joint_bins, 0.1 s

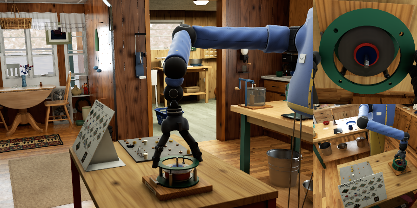R joints 95 11 -109 90 -68 6 -23, 763 107 952, -1 8 -100, -98 -22 0, 152, tips 0 -89 177, 15 93 177, -15 93 177. Torso joints 798. Base. Camera 1014 1394 1396, -13 -98 -17, -99 14 -3

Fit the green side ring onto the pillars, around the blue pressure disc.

128 128 128 128 128 128 128 243 128 128 128 128 128 128 128 128 128 128 128 128 128
